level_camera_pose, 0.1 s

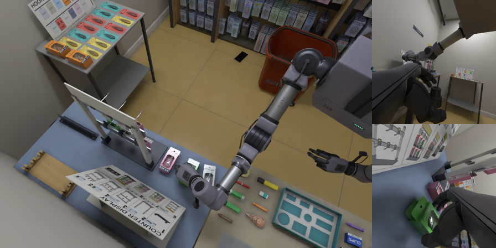R 5 1032 301, 21 87 45, -90 0 43, 66, tips 15 6 124, 24 87 125, 5 87 125, -11 40 66, -27 38 60. L 622 1020 403, -52 47 71, 82 50 27, 63, tips 15 -8 124, 24 -86 126, 5 -86 125, -11 -40 66, -27 -38 59. Base. Camera 1072, -1 88 48, 100 1 0
R501758325521587545410500543066t500500500i500500500m500500500r500500500l500500500 L655755351448547571582550527063t500500500i500500500m500500500r500500500l500500500 B500500500

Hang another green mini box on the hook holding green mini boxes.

R501760325521587545410500543066i500499500 Lm500499500
